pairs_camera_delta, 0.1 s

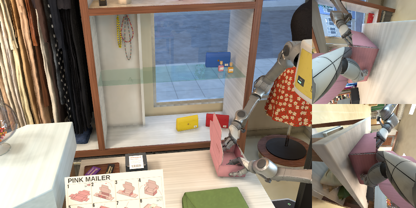R 396 262 1864, -75 63 20, 6 36 -93, 3, tips 19 49 130, 24 68 135, 8 69 136, -11 70 133. L 400 374 1649, -71 57 40, -7 52 -85, 3, tips 19 -50 130, 23 -69 134, 6 -69 135, -12 -69 131. Base. Camera 1118, -3 -89 -45

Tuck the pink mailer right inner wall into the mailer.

R: position x=-5 y=+1 z=+9 rotation rx=+0.8 ry=-0.2 rz=+0.7 grip=-2 thumb thumb_x=+2 thumb_y=+24 thumb_z=-14 index index_x=-3 index_y=-24 index_z=-9 middle middle_x=-2 middle_y=-16 middle_z=-7 ring ring_x=+0 ring_y=-12 ring_z=-4 | L: position x=+0 y=+14 z=+0 rotation rx=+0.0 ry=-0.1 rz=+2.5 grip=-3 thumb thumb_x=+3 thumb_y=-30 thumb_z=-17 index index_x=-1 index_y=+19 index_z=-7 middle middle_x=+0 middle_y=+11 middle_z=-4 ring ring_x=+0 ring_y=+5 ring_z=-2 | base forward=+0 left=+0 turn_left=+0.0
